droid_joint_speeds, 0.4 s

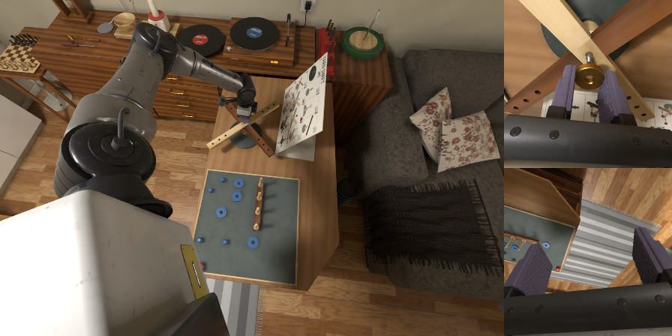R joints 89 46 -81 98 90 -98 52, 546 -252 513, 0 0 -100, 0 -100 0, 94. L joints 46 72 -87 79 83 -49 -27, 388 574 151, 0 0 -100, 60 80 0, 28. Torso joints 543. Base. Head 66 68. Camera 183 52 907, 16 35 -92, 91 -41 0

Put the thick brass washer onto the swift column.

[0.00, 0.00, 0.00, 0.00, 0.00, 0.00, 0.00, 0.00, -0.09, -0.11, 0.00, -0.17, 0.04, 0.12, -0.07, 1.00, 0.000, 0.000, 0.000, 0.000, 0.00, 0.00]
